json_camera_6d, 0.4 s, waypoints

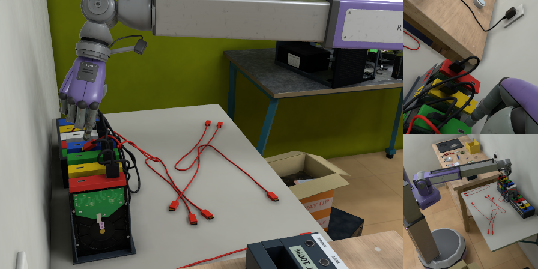R -222 -13 917, -20 79 58, -3 59 -81, 8, tips 15 28 122, 15 67 123, 6 37 87, -9 32 78, -18 32 70. Base. Camera 604, 2 -90 -43
{"arm": {"position": [-0.222, -0.013, 0.917], "rotation": [0.979, 0.182, 0.095, -0.031, 0.586, -0.810], "gripper": 0.008, "thumb": [0.015, 0.028, 0.122], "index": [0.015, 0.067, 0.123], "middle": [0.006, 0.037, 0.087], "ring": [-0.009, 0.032, 0.078], "little": [-0.018, 0.032, 0.070]}, "base": [0.000, 0.000, 0.000]}

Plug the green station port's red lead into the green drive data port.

{"arm": {"position": [-0.217, -0.013, 0.922], "rotation": [0.903, 0.124, 0.411, 0.230, 0.670, -0.706], "gripper": 0.008, "thumb": [0.015, 0.028, 0.122], "index": [0.015, 0.067, 0.123], "middle": [0.006, 0.037, 0.087], "ring": [-0.009, 0.031, 0.078], "little": [-0.018, 0.033, 0.071]}, "base": [0.000, 0.000, 0.000]}
